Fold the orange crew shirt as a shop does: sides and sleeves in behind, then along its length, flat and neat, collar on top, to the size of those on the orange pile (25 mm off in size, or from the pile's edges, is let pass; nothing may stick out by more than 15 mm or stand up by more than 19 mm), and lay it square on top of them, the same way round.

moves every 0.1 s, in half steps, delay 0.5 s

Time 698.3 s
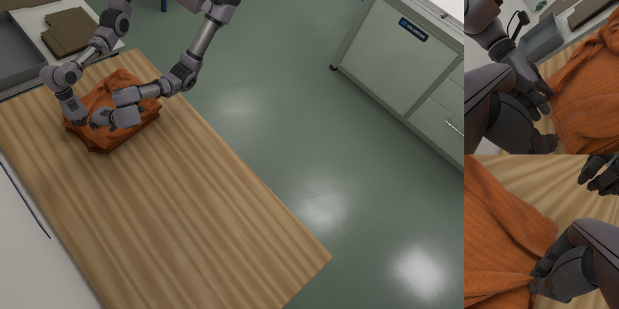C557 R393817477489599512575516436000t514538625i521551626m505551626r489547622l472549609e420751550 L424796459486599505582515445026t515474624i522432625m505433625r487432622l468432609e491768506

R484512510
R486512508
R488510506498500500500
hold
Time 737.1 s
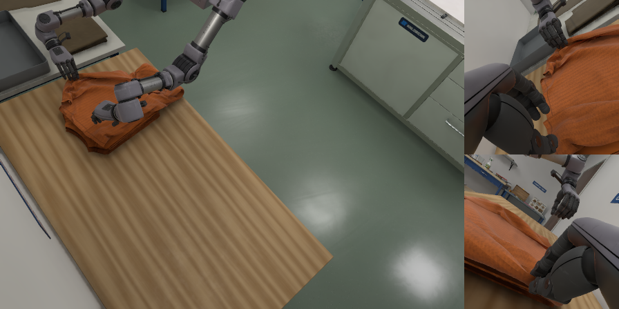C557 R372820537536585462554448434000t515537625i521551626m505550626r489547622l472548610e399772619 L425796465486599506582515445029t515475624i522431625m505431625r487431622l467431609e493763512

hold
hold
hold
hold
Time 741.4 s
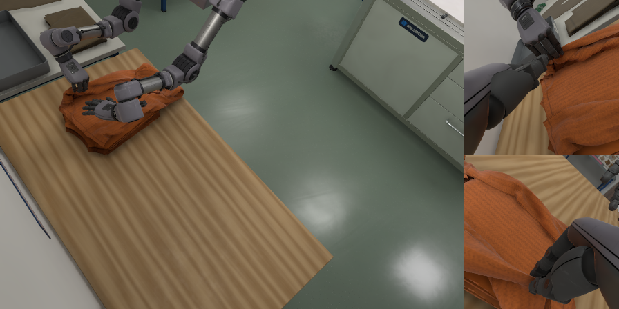C557 R388809514498600502578503437000t515537625i521551626m505549626r489547622l472548610e423769582 L425796466486599506582515445029t559399576i530361602m505348604r480359602l456381588e493763512

L512544520508490516500t499500500i500501500m500500499
R500498500500500502500 L512544520508490516500t499500500i500501501
R500500500 L514544522508492514500m500500499
L514544522506492514500
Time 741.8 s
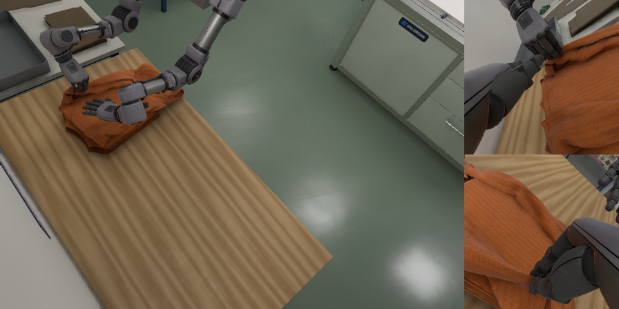C557 R388809514498600502578503437000t515537625i521551626m505549626r489547622l472548610e423769582 L426802468480598508583521449030t556396574i530356597m505346602r480355597l456378585e497767515

L512544520506490514500t497499500
L512544520508490514500t501500500m500500501
L512544520508490516500t501500500
L514546520508490516500
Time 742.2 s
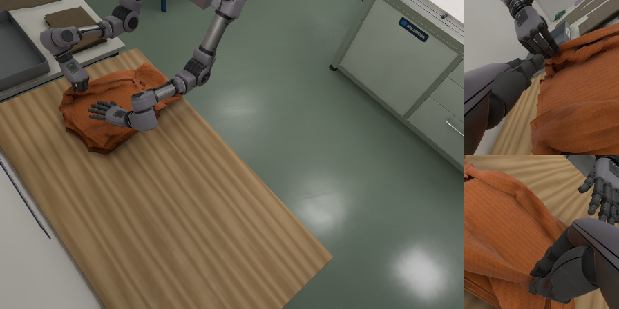C557 R388809514497600502578503437000t515537625i521551626m505549626r489547622l472548610e423769582 L428810472470595512584532456030t556397574i530357597m505347602r480355597l456378585e504772519

L512544516506494510500
L504540508502498506500t501501500
L498538502
L500538500t499500500
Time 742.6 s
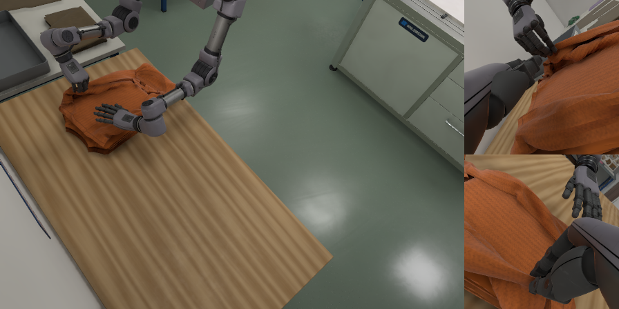C557 R388809514497600502578503437000t515537625i521551626m505549626r489547622l472548610e423769582 L430819477459590515583543464030t555396574i530357597m505346601r480355597l456378585e512776524

L500536500t499500500
L500536500
L498532500
L500522500
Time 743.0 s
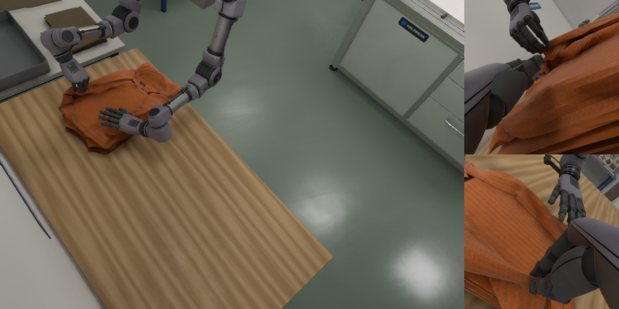C557 R387809514497600502578503437000t515537625i521551626m505549626r489547622l472548610e423769582 L432830480452586516580550469030t556396574i530357597m505347602r480355597l456378585e516778525

L500514498
L500514498
L500514500
L500514500
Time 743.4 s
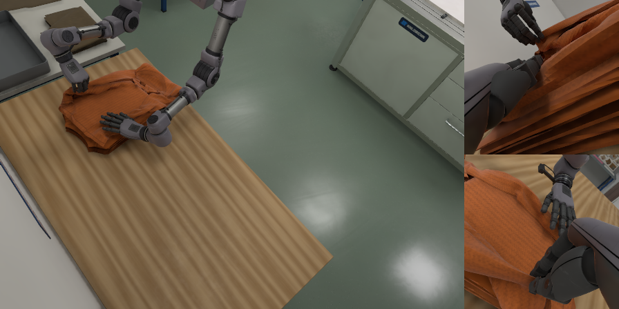C557 R388809514497600502578503437000t515537625i521551626m505549626r489547622l472548610e423769582 L432838480452586516580550469030t555396574i530357597m505347602r480355597l456378585e514776523

L500512500
Lt501500500
hold
hold
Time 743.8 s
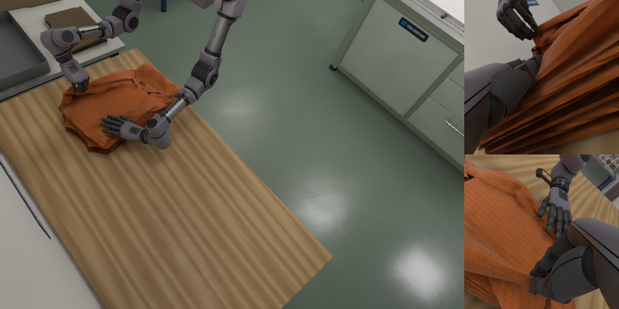C557 R388809514497600502578503437000t515537625i521551626m505549626r489547622l472548610e423769582 L432841480452586516580550469030t555396574i530357597m505347602r480355597l456378585e512775521

hold
L506486496498500496500
L512468490496502492500
L516452484496506490500
L518444480496506490500
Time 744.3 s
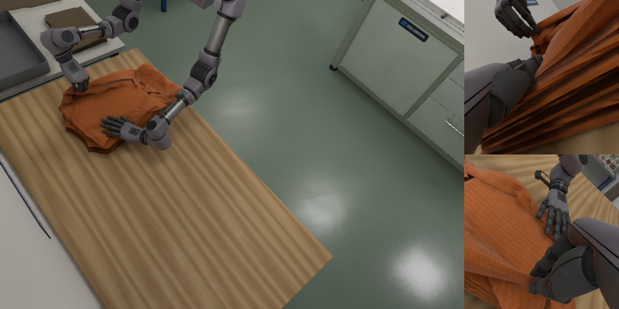C557 R388809514497600502578503437000t515537625i521551626m505549626r489547622l472548610e423769582 L432842480452586516580551469030t556396574i530357597m505347602r480355597l456378585e511775521

L520436478496506488500
L522436480496506486500
L520438478494506488500
L518440480494508490500
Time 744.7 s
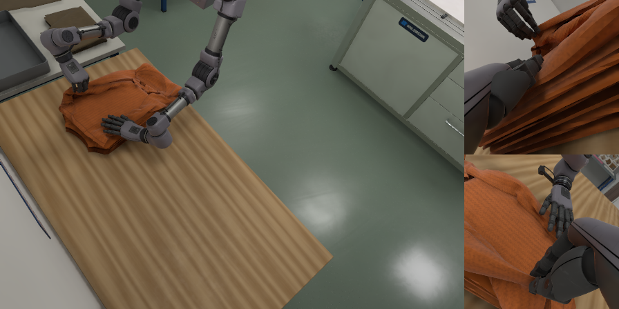C557 R388809514497600502578503437000t515537625i521551626m505549626r489547622l472548610e423769582 L434837478456588515582547467030t556396574i530357597m505347602r480355597l456378585e513776522

L514450484496506490500
L512460486498504492500
L506478492
L502492498500502498500
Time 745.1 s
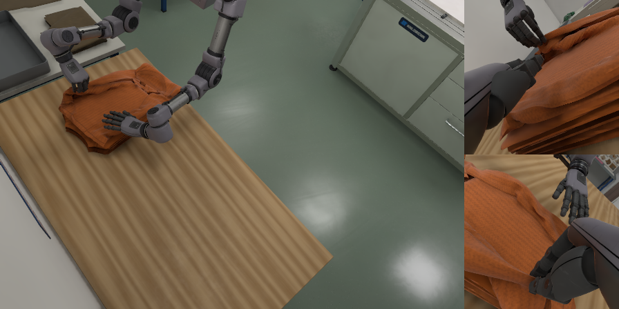C557 R388809514497600502578503437000t515537625i521551626m505549626r489547622l472548610e423769582 L439822473466593513584537461030t556396574i530357597m505347602r480355597l456378585e517776521

hold
hold
L496506512500506500500
L494512524502512498500
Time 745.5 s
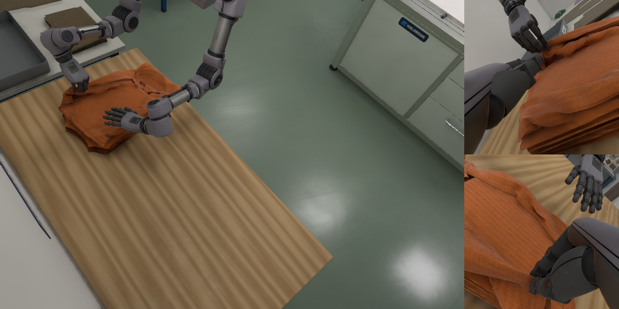C557 R388809514497600502578503437000t515537625i521551626m505549626r489547622l472548610e423769582 L442813470471595512585531457030t556396574i530357597m505347602r480355597l456378585e517775519

L492516532502516498500
L492514530502516498500
L494514530502516498500
L494512530502516498500
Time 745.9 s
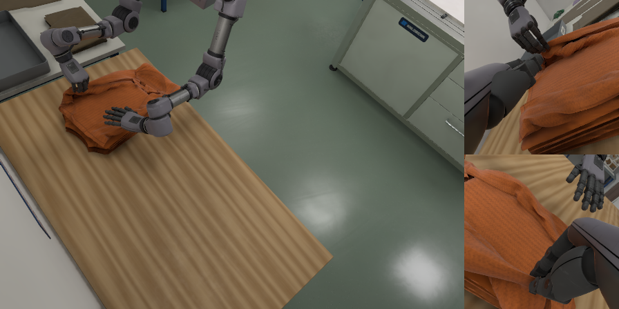C557 R388809514497600502578503437000t515537625i521551626m505549626r489547622l472548610e423769582 L442814471472595513584531455030t556396574i530357597m505347602r480355597l456378585e516775519

L492512530502516498500
L492514530502516498500
L492514530502516496500
L494514530502516496500
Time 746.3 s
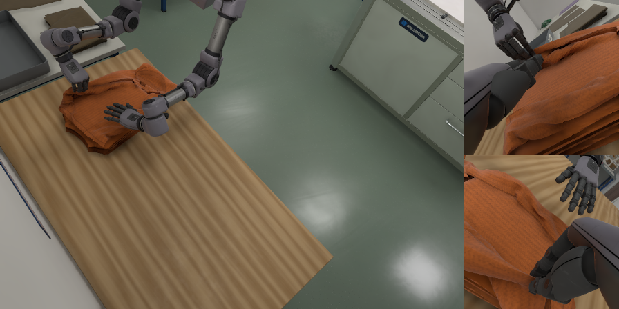C557 R388809514497600502578503437000t515537625i521551626m505549626r489547622l472548610e423769582 L440817478475595517578530446030t556396574i530357597m505347602r480355597l456378585e512775521

L492514530502516498500
L492512530502516498500
L492512530500516498500
L492514528500514498500
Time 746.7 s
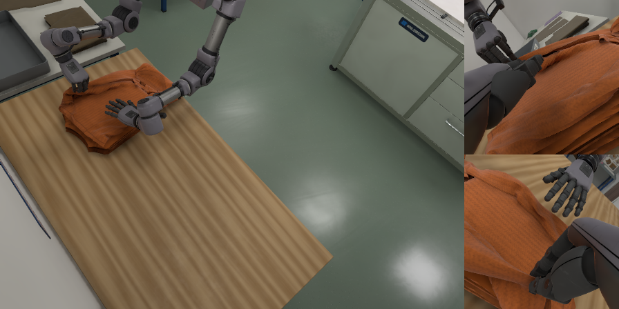C557 R388809514497600502578503437000t515537625i521551626m505549626r489547622l472548610e423769582 L439820485479595521572530437030t556396574i530357597m505347602r480355597l456378585e508775523

L490516526502508498500
L486518522
L482522520
L478526524
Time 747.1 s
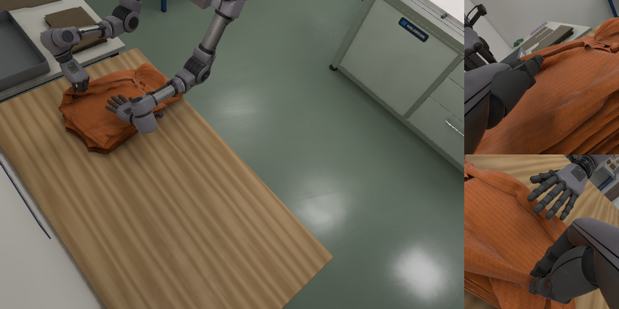C557 R388809514497600502578503437000t515537625i521551626m505549626r489547622l472548610e423769582 L437823491483596524564529429030t556396574i530357597m505347602r480355597l456378585e503774525

L476526526
L478526526
L482524522
L486520516
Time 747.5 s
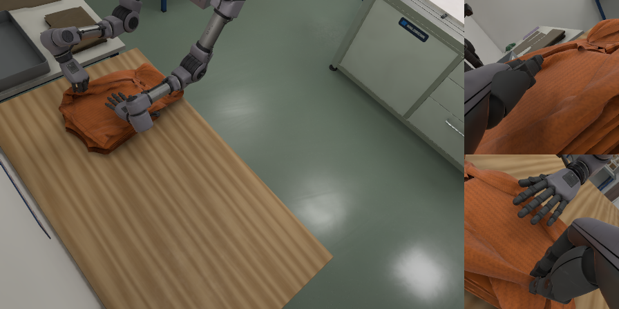C557 R388809514497600502578503437000t515537625i521551626m505549626r489547622l472548610e423769582 L435827497485595526562529427030t556396574i530357597m505347602r480355597l456378585e499774528

L490510510
hold
hold
hold
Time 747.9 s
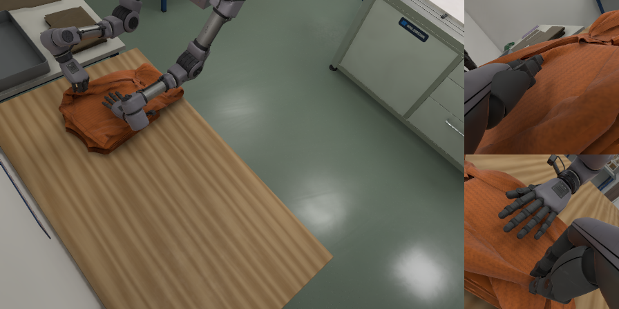C557 R387809514497600502578503437000t515537625i521551626m505549626r489547622l472548610e423769582 L430833502485595526562529427030t556396574i530357597m505347602r480355597l456378585e496773531

hold
hold
hold
hold
hold
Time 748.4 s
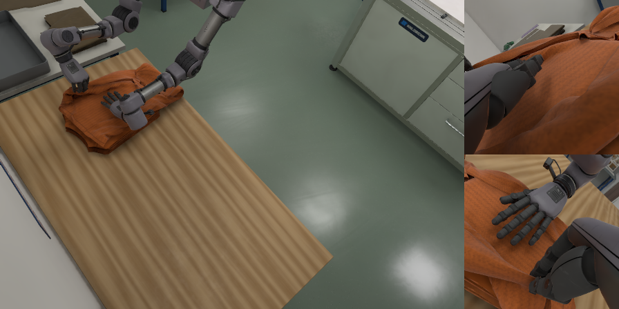C557 R388809514497600502578503437000t515537625i521551626m505549626r489547622l472548610e423769582 L429834504485595526562529427030t556396574i530357597m505347602r480355597l456378585e495773532

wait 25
L494504506
L488506510
L486506512
L486506510
L486504510
L486502510
L486500510
L488500510
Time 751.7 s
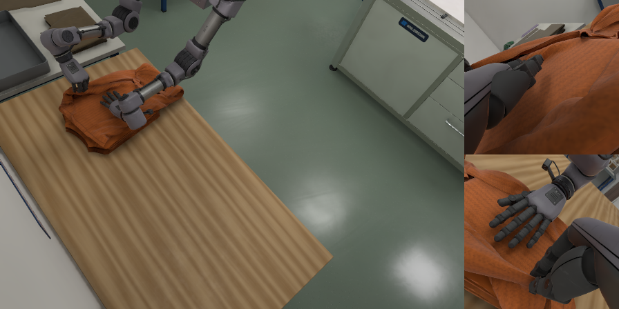C557 R387809514497600502578503437000t515537625i521551626m505549626r489547622l472548610e423769582 L427835505485596526562529427030t556396574i530357597m505347602r480355597l456378585e494773532

L486500512
L486500512
L486500510
L486500510
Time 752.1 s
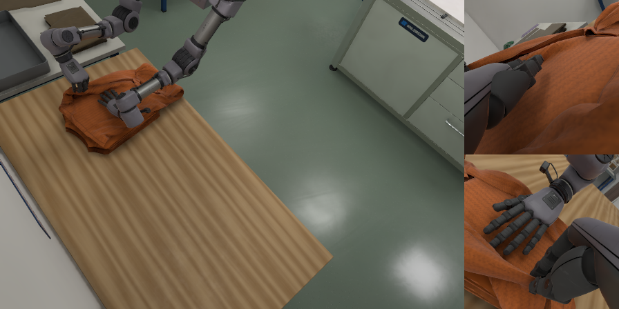C557 R388809514497600502578503437000t515537625i521551626m505549626r489547622l472548610e423769582 L424836507485595526562529427030t556396574i530357597m505347602r480355597l456378585e491772533

L486500510
L488500510
L492502506
L496504504
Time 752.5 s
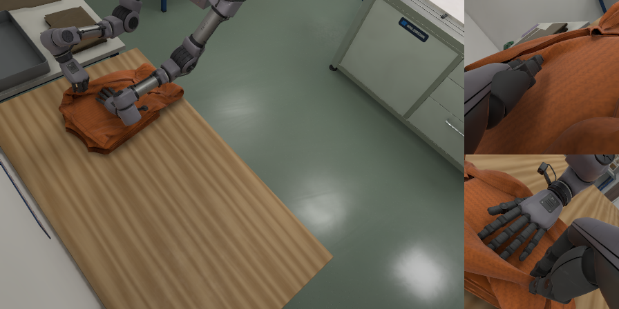C557 R388809514497600502578503437000t515537625i521551626m505549626r489547622l472548610e423769582 L421836510485595526562529427030t556396574i530357597m505347602r480355597l456378585e489771535

L496506502
L496506502
L498504502
L498504502
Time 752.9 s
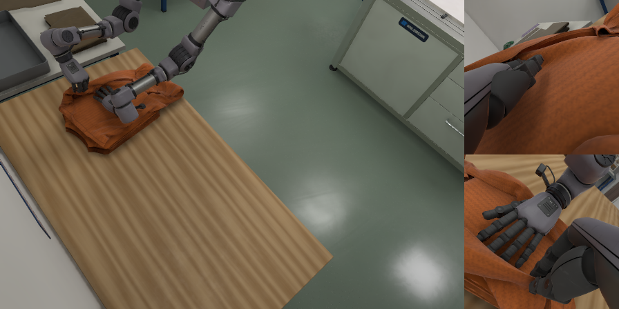C557 R388809514497600502578503437000t515537625i521551626m505549626r489547622l472548610e423769582 L419836512485596526562529427030t556396574i530357597m505347602r480355597l456378585e488771536

Lm500500499
hold
hold
hold
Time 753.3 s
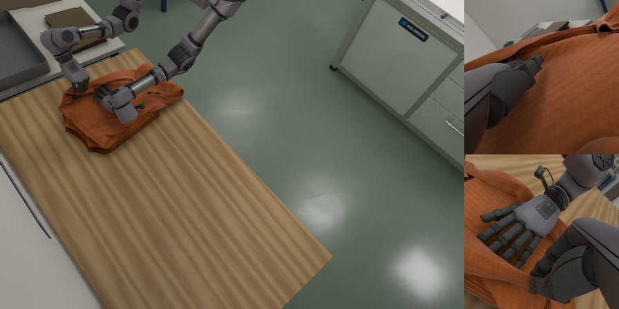C557 R388809514497600502578503437000t515537625i521551626m505549626r489547622l472548610e423769582 L418837512485595526562529427030t556396574i530357597m505347602r480355597l456378585e487770535

hold
R506502494 L500502500
R512504488
R516504484502500502500 L500502498
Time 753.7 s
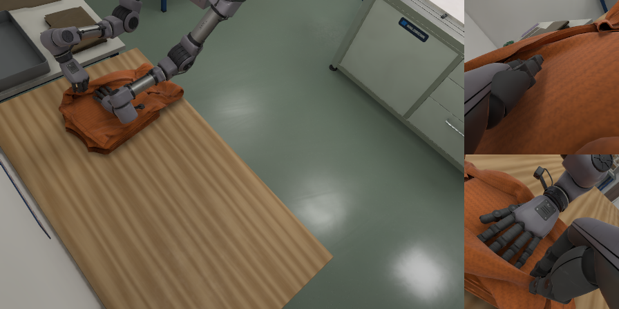C557 R388809514497600502578503437000t515537625i521551626m505549626r489547622l472548610e423769582 L418838513485595526562529427030t556396574i530357597m505347602r480355597l456378585e487770535

R516504486 L500502498
R514504486 L500504500
R514506488
R512508488 Lm500500501
R512510488502500502500
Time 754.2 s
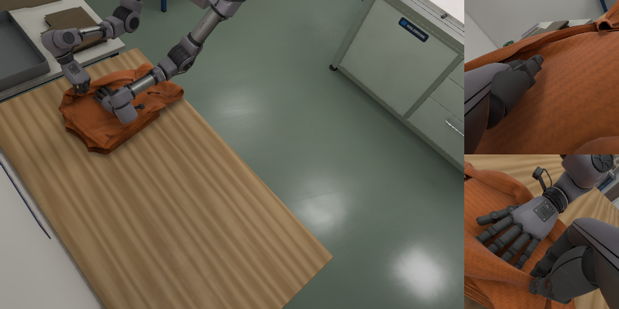C557 R390810512497600503578504437000t515537625i521551626m505549626r489547622l472548610e425769580 L418838513485595526562529427030t556396574i530357597m505347601r480355597l456378585e487770535

R514512488
R516512486500500502500 Lm500501501r500501500
R512512488
R510512490
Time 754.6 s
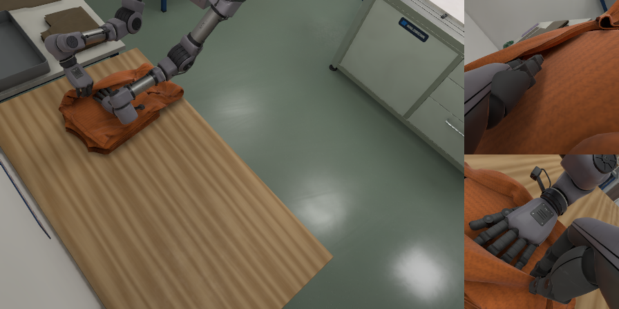C557 R393811509497600503578504437000t515537625i521551626m505549626r489547622l472548610e428768578 L418838513485595526562529427030t556396574i530357597m505346601r480355597l456378585e487770535

R506506492 Lm500501501
Lr500500501
R500500500
hold
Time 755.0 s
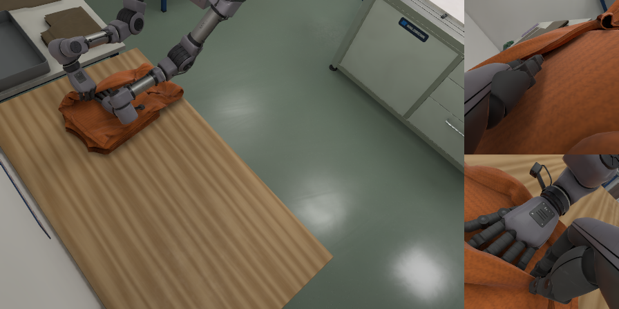C557 R396814507495600504577506437000t515537625i521551626m505549626r489547622l472548610e430767576 L418838513485595526562530427030t556396574i530357597m505346602r480356597l456378585e487770535

hold
hold
R498498500502500500500t504529487i499484493m500492495r500502500l500502500 Lm500502501
R498498498t502513494i500497498m500503498r499509501l497513502
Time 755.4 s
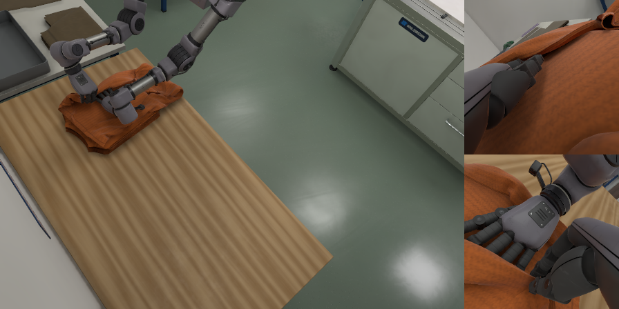C557 R396815506495600504577506437000t515537625i521551626m505549626r489547622l472548610e431767576 L418838513485595526562530427030t556396574i530357597m505346602r480355597l456378585e487770535

Rt501495498i501512500m500511498r499516501l497515501
Rt500487499i501516500m500515499r498517500l496517499
Rt500484500i502518499m500516500r499512500 Lm500501502
Rt499489501i501509499m500510501r499507499 Lm500501503
Rt500497501l499503500 Lm500501502
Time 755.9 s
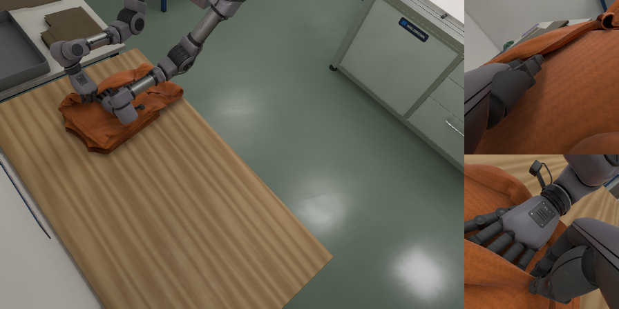C557 R396814506495600504577507437000t515538625i521552626m505551626r489550622l471551610e430766575 L418838513485595526562530427030t556396574i530357597m505347602r480355598l456378585e487770535

Ri500498500
hold
hold
hold
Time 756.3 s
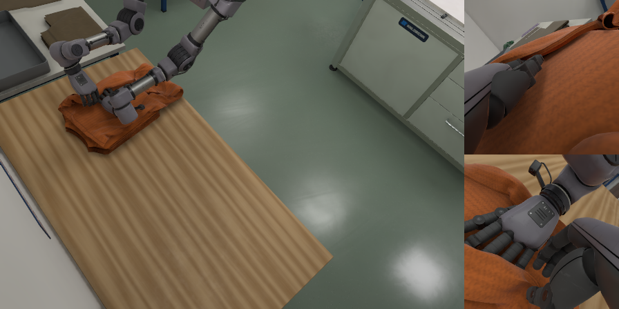C557 R396814505495600504577507437029t515525624i523570625m505568625r487567622l468568609e430766575 L418838513485595526562530427030t556396574i530357597m505347602r480355598l456378585e487770535

hold
hold
R496488500498500500500
R492476498498500498500 Lr500500499
R490472496
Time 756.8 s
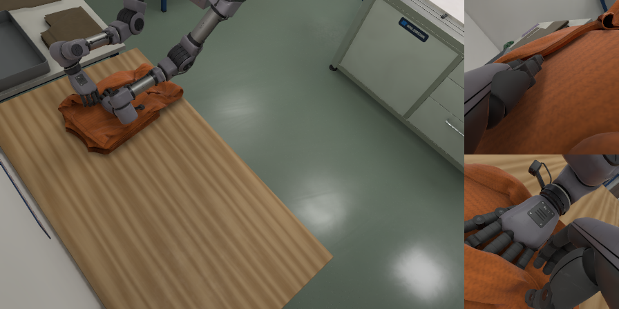C557 R396814506495600504577507437028t515525625i522568625m505569625r487568621l467569610e430766575 L418838513485595526562530427030t556396574i530357597m505347602r480355598l456378585e487770535

R492472494498500498500
R494474496
R490474498498500496500 Lr500500501
R480482494498500496500
R468490490496500496500
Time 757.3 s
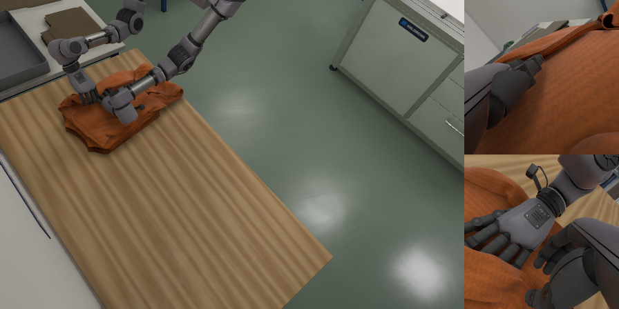C557 R395810505496600503578505437028t515525625i522568625m505569625r487568621l467569610e429766575 L418838513485595526562530427030t556396574i530357597m505347602r480355597l456378585e487770535

R460494490496500494500
R454492489494500494500
R450492487494500494500
R448492487494500492500
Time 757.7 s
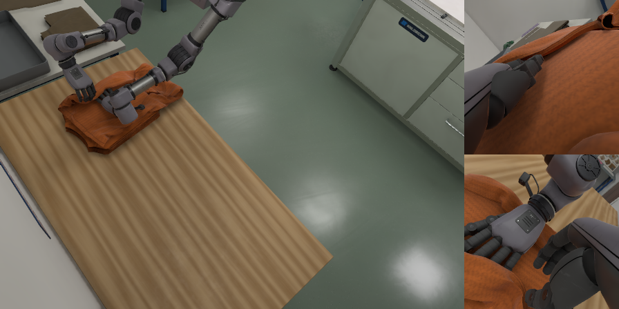C557 R392805504498600502578503437028t515525625i522568625m505569625r487568621l467569610e426764574 L418838513485595526562530427030t556396574i530357597m505347602r480355597l456378585e487770535

R448492487494500492500
R450492487494500494500
R458494489496502496500
R468494492496502496500
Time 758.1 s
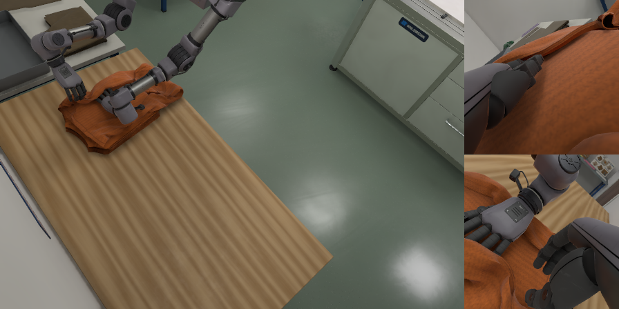C557 R383804501502600498578497437028t515525625i522568625m505569625r487568621l467569610e415759573 L418838513485595526562530427030t556396574i530357597m505347602r480355597l456378585e487770535

R482498496
hold
R500500500
hold
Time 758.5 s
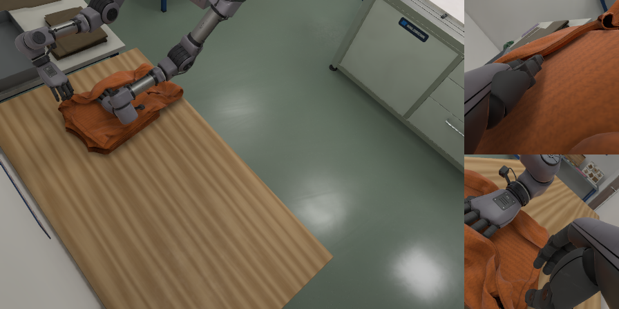C557 R373802498507600495577491437028t515525625i522568625m505569625r487568621l467569610e405752571 L418838513485595526562530427030t556396574i530357597m505347602r480355597l456378585e487770535

hold
hold
hold
R500504500500506500500t500499499i500502500m500501500r500502500l500501500
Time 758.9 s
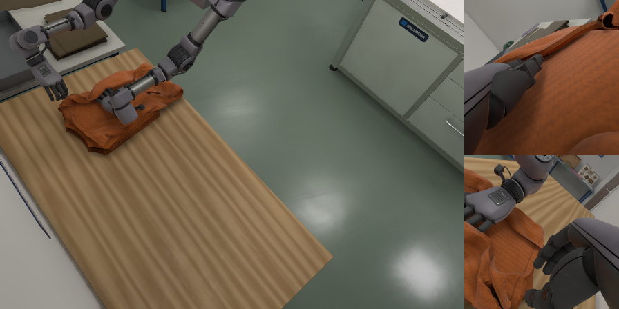C557 R370802498509599493577489437028t515525625i522568625m505569625r487568621l467569610e401747570 L418838513485595526562530427030t556396574i530357597m505347602r480355597l456378585e487770535

R502508502500514500500t500497499i500503500m500503500r500503500l499503500
R502510506500520500500t500497500
R502512506500524500500
R502514506500526500500
R504514506500528500500
R502514506500528500500
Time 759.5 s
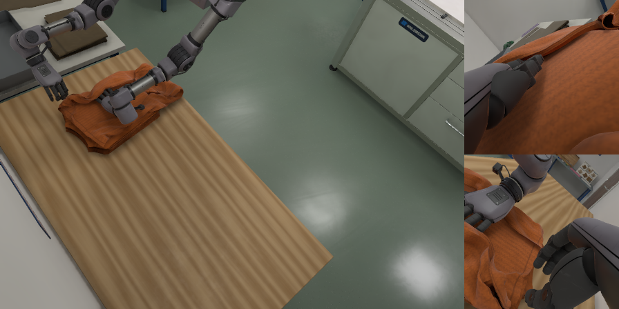C557 R370802498508599493575489434029t515525624i522569625m505569625r487569621l467570610e401748570 L418838513485595526562530427030t556396574i530357597m505347602r480355597l456378585e487770535

R502516506500528500500
R502516506500530500500
R504516508500530500500
R502514508500526500500
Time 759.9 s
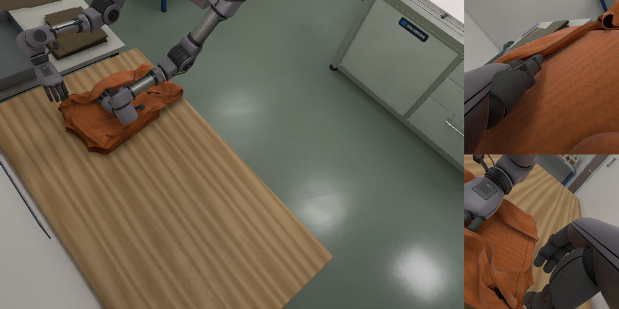C557 R370805499506599492559489420034t515522625i523571625m505572625r487571621l467572610e407759577 L418838513485595526562530427030t556396574i530357597m505347602r480355597l456378585e487770535

R502512506500524500500
R502510504500520500500
R502508504500516500500
R500504502500510500500
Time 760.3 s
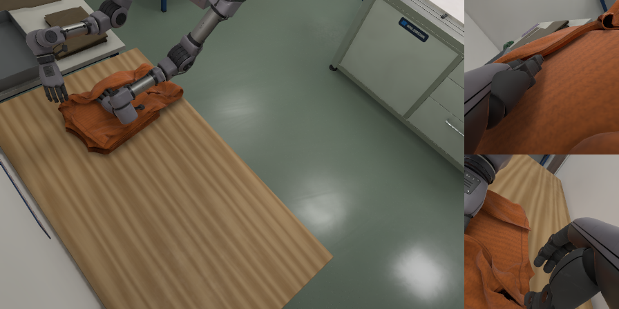C557 R371808500505599490540489409034t515522625i523571625m505572625r487571621l467572610e413766582 L418838513485595526562530427030t556396574i530357597m505347602r480355597l456378585e487770535

R500502500
hold
hold
hold
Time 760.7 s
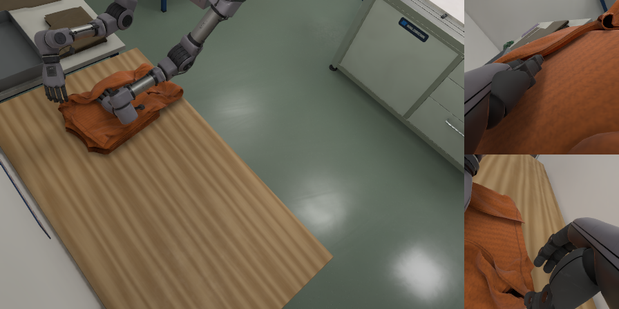C557 R371811502503599490525489404034t515522625i523571625m505572625r487571621l467572610e418769585 L418838513485595526562530427030t556396574i530357597m505347602r480355597l456378585e487770535

R496502502500492502500
R492504504502482502500
R490506504502478500500
R492504502502480500500
R496506502502486500500
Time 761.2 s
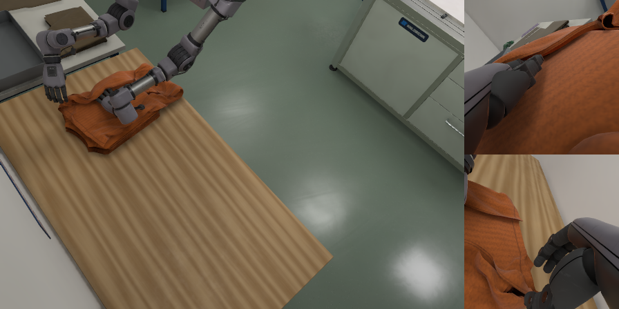C557 R371811502503599490524489403034t515522625i523571625m505572625r487571621l467572610e418770585 L418838513485595526562530427030t556396574i530357597m505347602r480355597l456378585e487770535

R498508500500490500500
R500512500500490500500
R500510500500490500500
R500510498500490500500
